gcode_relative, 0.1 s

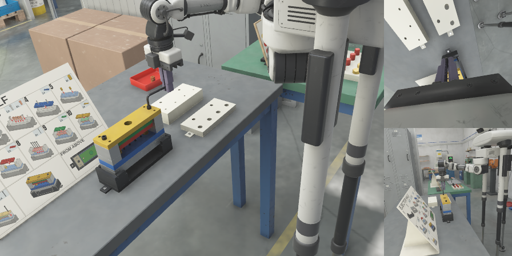R 604 31 184, 0 0 -100, -98 18 0, 5. Base. Camera -93 735 698, 55 -62 -56, -79 -61 -10

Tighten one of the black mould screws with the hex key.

G91 G1 X-2.6 Y0.2 Z0.0 A0.0 B0.0 C-1.5 S0.0
